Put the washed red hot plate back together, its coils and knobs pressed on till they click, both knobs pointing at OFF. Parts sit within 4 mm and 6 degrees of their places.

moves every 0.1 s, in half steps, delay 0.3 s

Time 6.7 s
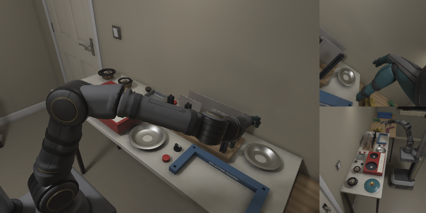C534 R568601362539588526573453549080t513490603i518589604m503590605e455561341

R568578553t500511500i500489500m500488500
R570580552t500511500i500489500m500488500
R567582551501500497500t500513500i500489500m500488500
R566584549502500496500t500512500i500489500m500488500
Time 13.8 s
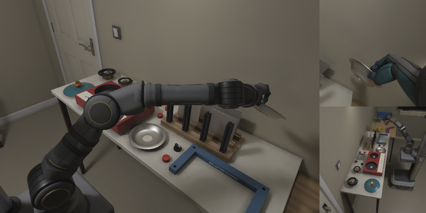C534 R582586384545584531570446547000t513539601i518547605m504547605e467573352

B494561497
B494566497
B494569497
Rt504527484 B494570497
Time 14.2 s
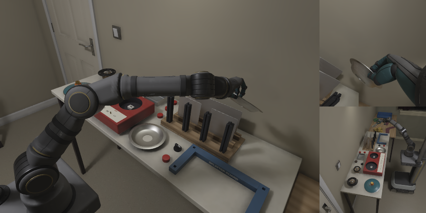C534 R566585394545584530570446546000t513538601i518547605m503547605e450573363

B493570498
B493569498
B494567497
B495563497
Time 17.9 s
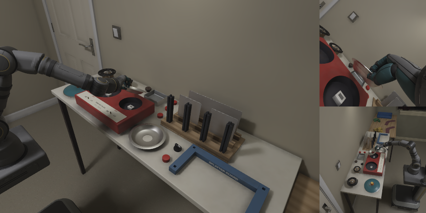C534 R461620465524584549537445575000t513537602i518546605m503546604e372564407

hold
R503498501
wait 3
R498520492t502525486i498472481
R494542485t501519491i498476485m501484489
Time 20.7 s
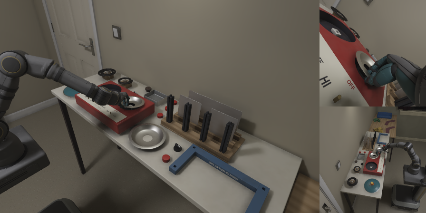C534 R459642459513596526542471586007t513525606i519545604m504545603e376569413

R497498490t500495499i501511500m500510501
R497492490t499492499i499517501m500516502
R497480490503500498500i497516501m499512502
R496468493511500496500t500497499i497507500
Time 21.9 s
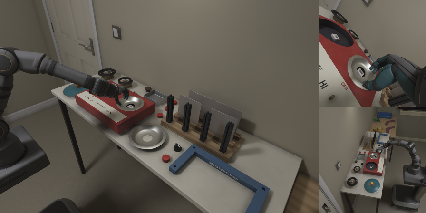C534 R457633456511597523542474587034t513516604i518563605m504562605e372565409

R502490492499506491500t500504500m500499500
R505480481500510481500t501519496i499489498m500495499
R511482456501516474500t500503500i500498500m500498500
R519492431500524472500t501514497i500491498m500495499
R527508408499530479500t499493502i500503501m500501501
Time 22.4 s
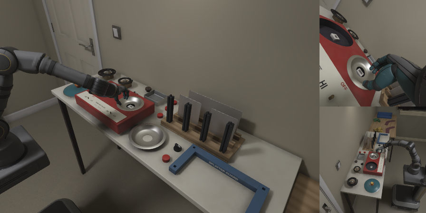C534 R457632456513596523543473586031t513517604i518561605m504561605e371564409

R531520396499534487500m500501501
R535530391501536495500
R535538391504536500500e517508502
R536548393510534501500
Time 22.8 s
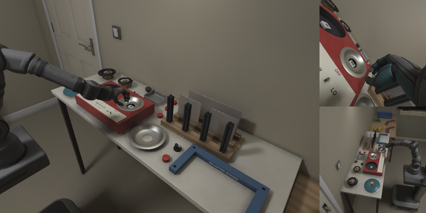C534 R461630445532593521549465580014t514529603i517554604m504557604e367561403

R533554399515532503500
R527560417524526502500
R519562438529518502500
R512560465523510500500
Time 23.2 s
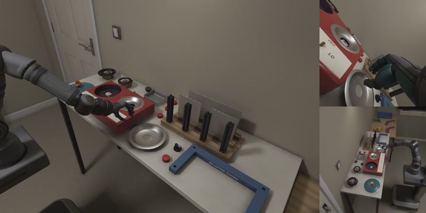C534 R467637425537592516565462566025t512520605i517558605m504559605e369562402

R505554485
R502536496
hold
hold
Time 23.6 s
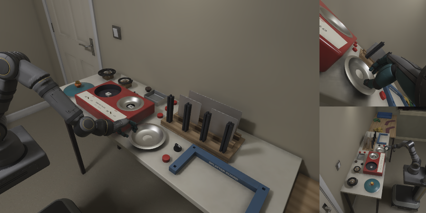C534 R472648412539589525573454550025t512520605i517558605m504559605e380568404

hold
hold
hold
R499516503
R499530503
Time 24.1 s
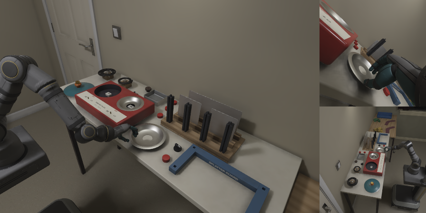C534 R472653412539588526574453549025t512520605i517558605m504559605e383570405

R502538503
R506534503
R510524506
R512514509
hold
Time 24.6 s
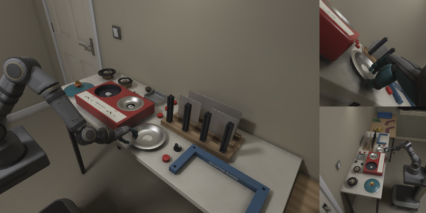C534 R472657412539588526573453549025t512520605i517558605m504559605e385572406

R505502504
hold
hold
R501500502t500504500i500498500m500497500
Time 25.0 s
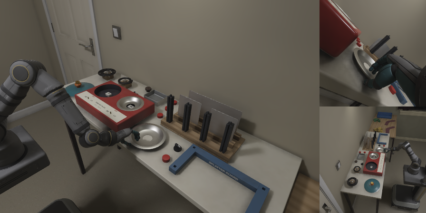C534 R474660413539588526573453549025t512520605i517558605m504559605e388575407

Rt500507500i500496500m500495500
R503500501i500496500m500495500
Rt500506500i500495500m500495500
Rt500505500i500495500m500495500
Rt500505500i500495500m500495500
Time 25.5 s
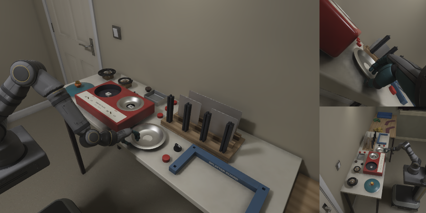C534 R474660413539588526574453549021t512523605i517557605m504556605e388575407

Ri500495500m500495500
R501494502502500499500t500500499i500495500m500500499
R501472502504500495500t500504499i500499500m500498499
R500444500505500492500t502521492i500490496m500493497
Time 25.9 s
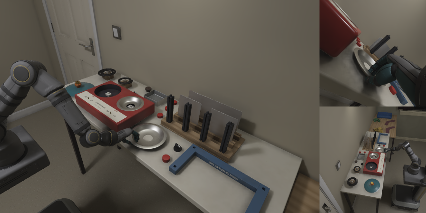C534 R474660413539588526573453549010t512529605i517551605m504551606e388575407

R501424502506500490500t505535481i499480489m500488494
R504416502507500491500t507541472i499473483m501484491
R508414505504500495500t506534476m501484491
R508412505502500496500t506532478
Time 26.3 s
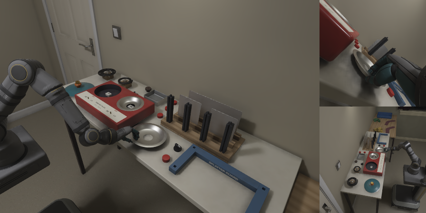C534 R474656413541587528572451548005t512531604i517548605m503549605e386573406

R505404509501494497500
R500396512500488500500t505530479i499473483
R491388519498484501500
R481386534497480502500
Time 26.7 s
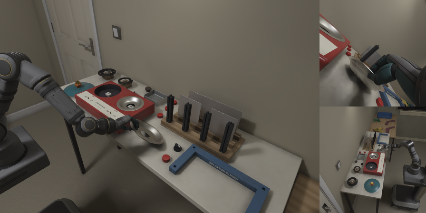C534 R475640414545584530570446547000t513539601i517547605m504547604e379567403

R469392553497478502500
R461404567498476504500
R450422581499474503500t504530480
R444438591499474503500
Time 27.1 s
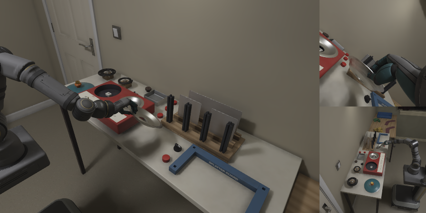C534 R474620418542585533566447554000t514539601i517547605m505547605e369561398

R440454598500474500500
R439464601500474500500
R435476603501472502500
R436484605501472502500
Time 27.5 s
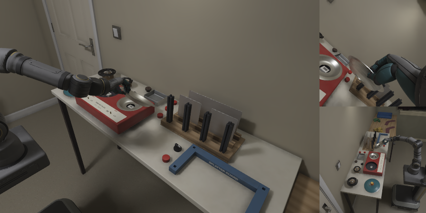C534 R465605432534586538557449564000t514539602i517547605m505547605e360558394

R436494605501474502500t504529481m499484491
R435500606502474499500
R435508606502474499500
R434514604504474500500
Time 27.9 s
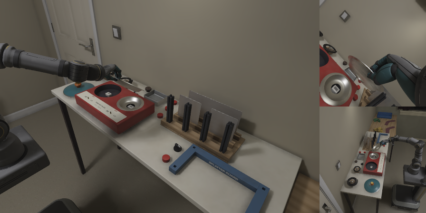C534 R453600451527586543546449573000t514539602i517547605m505547605e356557392

R435520603504476500500
R435526603504476500500
R439534601503476498500
R442542595503478498500t503529482m499484490
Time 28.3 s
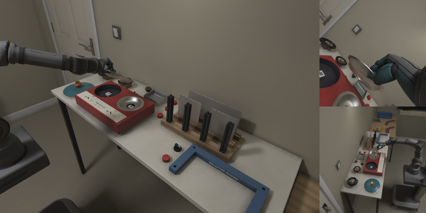C534 R440601471520586548533448579000t514538602i517547605m506547605e356557395

R457546572503484498500
R473546544502490499500
R488532519502494499500
R497514506
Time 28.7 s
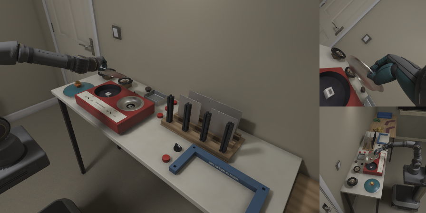C534 R428607490513584552521447582000t514538602i517547605m505547605e358558401

hold
Ri499472482
hold
hold
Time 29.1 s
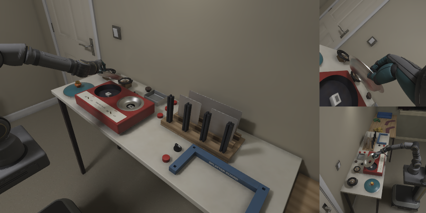C534 R424613496511584553516446582000t513538602i517547605m503547605e360559405

R499518494t502523487i499477487m502486491
R497540488t501518491i499480489m502488492
R497558488t500515493i499483491m502489493
R500562488t499512495i499484492m501490494
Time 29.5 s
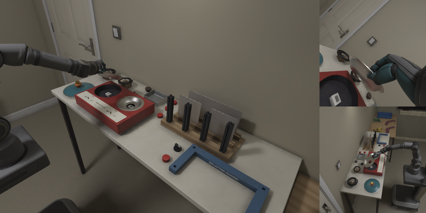C534 R424613496511584553516446582000t513538602i517547605m503547605e360559405

R498560485t498511495m497490494
R497556479497500502500t498511495i497487493m498491494
R496552477490500503500i496489495
R498550480481500504500t500512496i497491496m501492495
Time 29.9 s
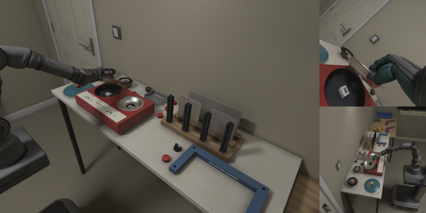C534 R424624494511584553516445582000t514536603i520546604m505547605e361560407

R499546487479500503500t501512496
R499542491480500505500t502512496
R500538496481500504500t502514495m500493497e500508519
R500534496483500503500e500506519
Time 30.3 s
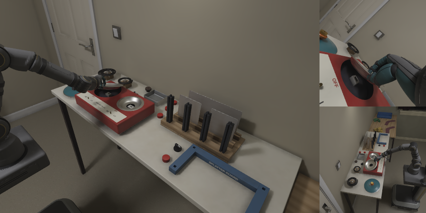C534 R423633490509588547517452586000t512534603i518545604m504546604e363561408

R501528497485500502500
R502522499488500503500i498492496m500494497
hold
R500506500
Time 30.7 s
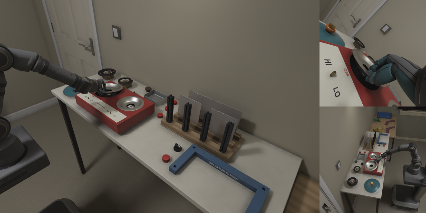C534 R422640488508592538518461591003t512529605i519545604m504546603e363563411

Rt503520493i499493497m500494498
hold
hold
R501502502486500504500t501510497i500496499m500497499
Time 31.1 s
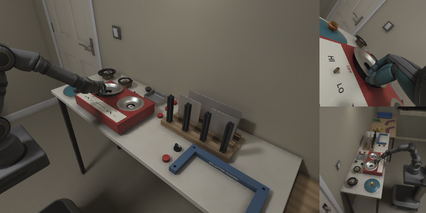C534 R422642488507594535518465592005t512528605i517545603m504547603e364563412

R501502502475500505500t500499500i500499500m500499500
R502502499467502508500t500499500i500501500m500501500
R502500499467502508500t500500499i500501500m500501500
R501500495473502505500t500500499i500502499m500502499
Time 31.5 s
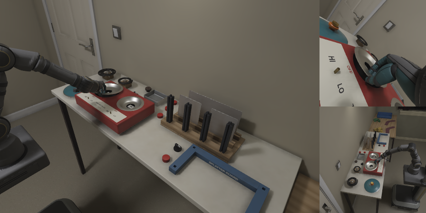C534 R422642488506595531518468593007t512527605i517546604m504548604e364563413

R500500493481500504500t500500499i500502499m500502499
R498498489t501494499i500511501m500510500
R500492488t502490499i500517501m500515501
R498480489506500499500t502490499i500514501m500511501
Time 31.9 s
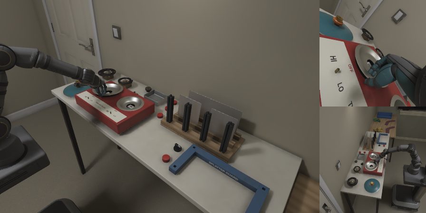C534 R422643487503599513519487597013t511523605i517548604m504550604e362564415

R499468491512500497500t501496500i500506501m500504501
R499454491520500495500t500501500i500500501
R501448495525500495500
R500462496519500496500
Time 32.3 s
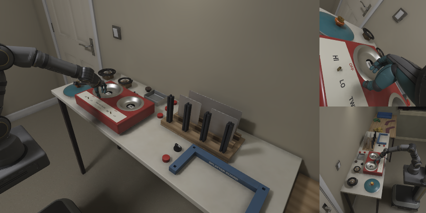C534 R422641485502599513519487597036t513514604i517563605m504563604e362563414

hold
R500496500
hold
hold
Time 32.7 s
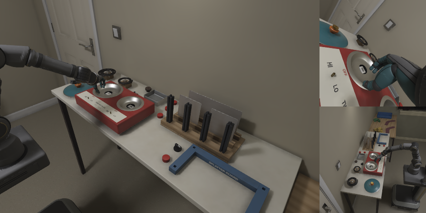C534 R422633485505597525519474595034t513516604i517563605m504562605e360560408

B502502500
B506509500
B514519500
B521529499
R500502507500500500500 B528537499
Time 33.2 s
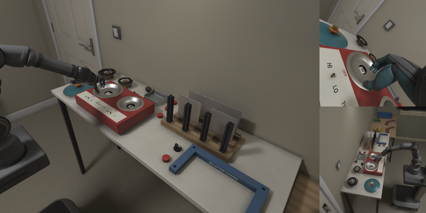C534 R422633485505597525519474595033t513516604i517562605m504562605e360560408

B532544499
B536549500
B538552499
B540553499
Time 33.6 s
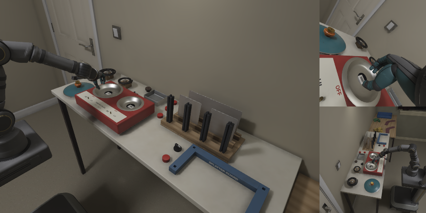C534 R419633498505597525519474595033t513516604i517562605m504562605e357560421

B539553499
B537551499
B534546499
B530539499
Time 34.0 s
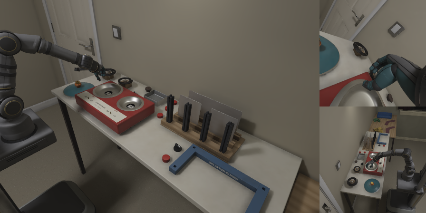C534 R413633524505597526519474595033t513516604i517562605m504562605e351560447

B523532500
B516523500
B509513500
hold
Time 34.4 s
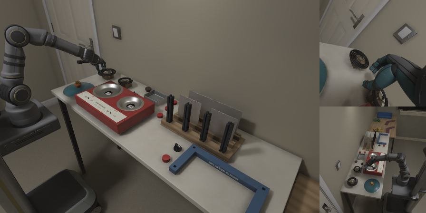C534 R408633548505597525519474595033t513516604i517562605m504562605e346560471

hold
hold
hold
hold
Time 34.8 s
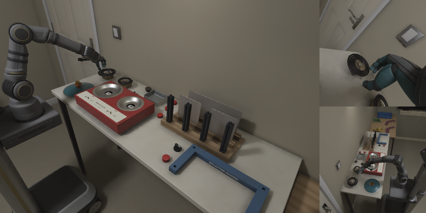C534 R406633556505597525519474595033t513516604i517562605m504562605e344560479

hold
R501484521500502493500t500498500i500502500m500503500
R501472546501504486500t500492500i500508500m500508500
R505478579499506487500t500487500i500513500m500514500
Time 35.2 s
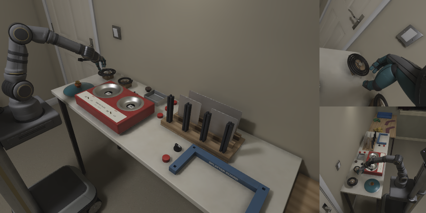C534 R406633556505597525519474595033t513516604i517562605m504562605e344560478

R507500598498508492500t500483500i500517500m500517500
R508522612496508500500t500483500i500516500m500516500
R508534612491508505500
R508544600484506512500
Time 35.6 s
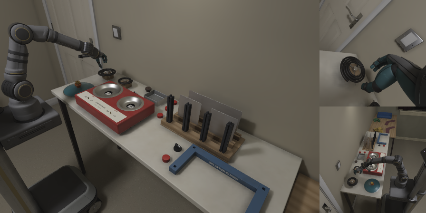C534 R407629565512596525520473594052t513507604i517572606m504572605e343561480

R509550585476506514500t500499500
R507550559471504517500
R504546535470502516500
R503546512479502512500
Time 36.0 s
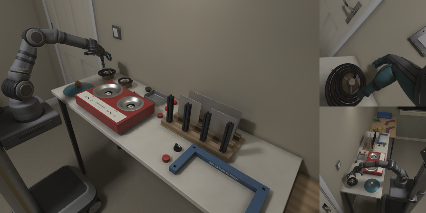C534 R408636584509598517525481595079t513493604i518585605m503585605e346570496

R502546503
R502532499
hold
hold
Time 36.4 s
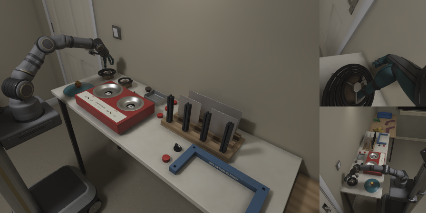C534 R408645590500600500528500596079t513493604i518585605m503585605e350583509

hold
hold
R501510497
R501522497
R501526497
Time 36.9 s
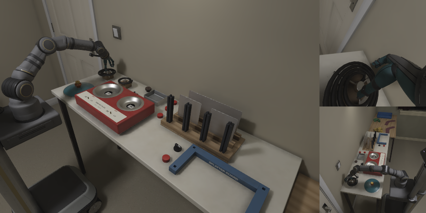C534 R408648590500600500528500596079t513493604i518585605m503585605e350585510

R502520499
R500510500
hold
hold
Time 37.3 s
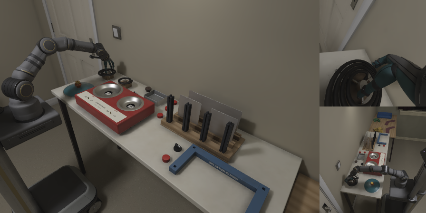C534 R408652590500600500528500596079t513493604i518585605m503585605e351585510

hold
R501500497t500503500i500499500m500497500
R501502497t500505500i500497500m500495500
Ri500498500m500495500
Rt500501500i501500500m500499500
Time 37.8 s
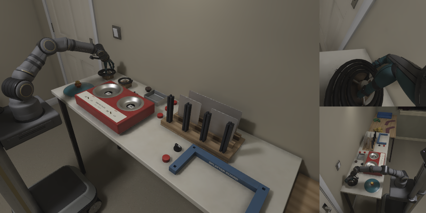C534 R408653590500600500528500596079t513493604i517585605m503585605e351586510

Rt500517502i500490502m500494500
R502494499t501535500i499478502m500488500
R502470499t502547495i499469501m500483500
R502442499m500483499e486488496
R501420495500504500500t503546493i499470500m500482499
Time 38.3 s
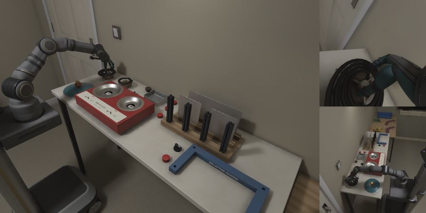C534 R408653590500600500528500596074t513496604i518584606m504583605e351586510

R502418487500512500500
R507432465500524500500
R514448445500536500500
R518464432500542500500
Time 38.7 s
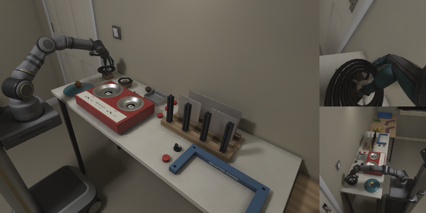C534 R408645590500600500529500596071t513498605i518582606m503582605e349584509

R518474429498546501500
R518480429498546501500
R518482432498546501500
R516484433499544498500
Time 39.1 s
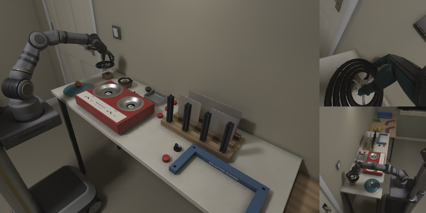C534 R410634582500600501547499588071t513498605i517582606m503582605e343576505

R517486434497544499500
R515488435500546500500
R518488436498546501500e463502503
R516490437498546501500t501546493m501483499e463508508
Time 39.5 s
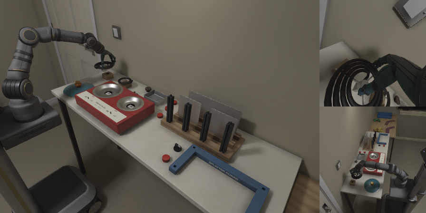C534 R413631569500600501570500571071t513498605i517582606m503582605e336571501

R516490437497544499500
R516490437500544500500
R516490437500544500500
R516492437498546501500
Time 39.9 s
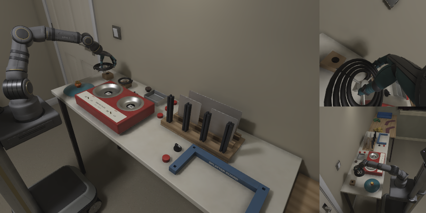C534 R416629557500600500588500548071t513498605i517582606m503582605e329570501

R516494440498546501500
R517494439498546501500
R517492439500544500500
R516494437500544500500
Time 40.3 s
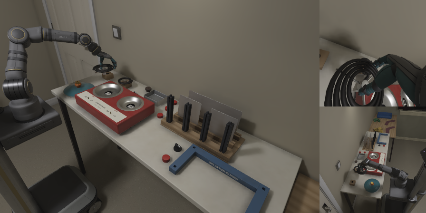C534 R419628546500600501598500521071t512498605i517582606m504582605e324572503

R515494435500546500500
R517496434498546501500
R517496434498546501500
R517498434498544501500e512528525
